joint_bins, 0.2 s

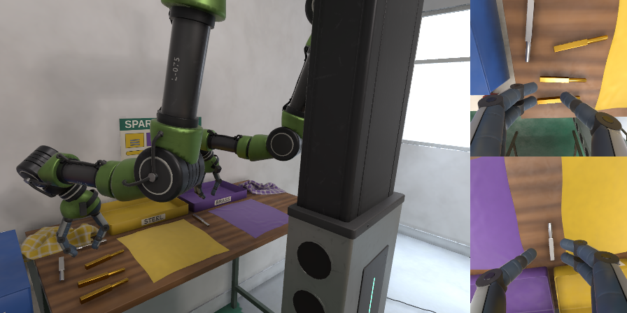R joints -20 9 85 -38 -108 -73, 491 -142 975, 1 1 -100, 8 100 1, 34, tips 0 -26 146, 12 25 147, -12 25 147. L joints 26 2 89 35 -112 62, 424 324 949, 0 0 -100, -15 -99 0, 33, tips 0 26 145, 12 -25 146, -12 -25 146. Torso joints 839. Base. Camera -319 514 1344, 70 -69 -21, -70 -72 4

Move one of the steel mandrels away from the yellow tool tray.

126 121 137 126 128 127 70 128 128 128 128 128 128 128 128 128 128 128 128 128 128 128 67 128 128 128 128 128 128 128 128 128 128 139 133 127
